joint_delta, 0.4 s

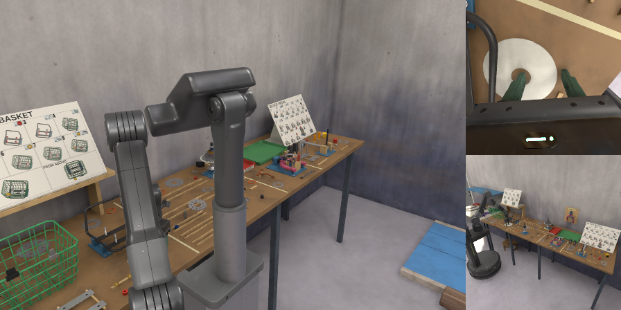R joints 27 42 97 0 42 -139, 429 -265 14, -1 0 -100, -93 -38 0, 63. Torso joints 445. Base. Camera -473 342 812, 60 -70 -38, -76 -65 -1

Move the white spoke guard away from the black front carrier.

R501504501501493498478 B500500500
